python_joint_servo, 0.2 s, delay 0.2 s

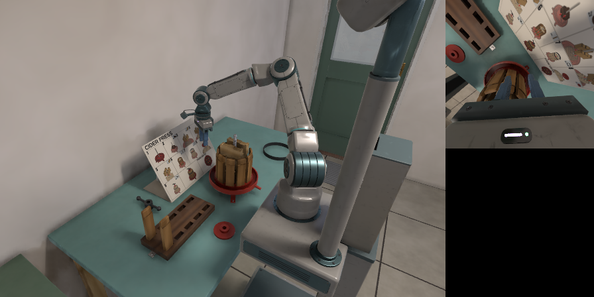R joints 58 52 65 98 -52 66 -34, 567 -144 259, 0 0 -100, 84 -54 0, 36. Torso joints 596. Base. Camera -82 738 894, 45 -72 -53, -85 -53 1
arm.servo_j([1.016, 0.915, 1.143, 1.714, -0.912, 1.145, -0.597])
arm.gripper.move(0.036)
torso.move(0.596)
base.move(0.000, 0.000, 0.000)

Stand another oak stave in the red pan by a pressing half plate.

arm.servo_j([0.806, 0.800, 1.026, 1.783, -0.793, 1.034, 0.134])
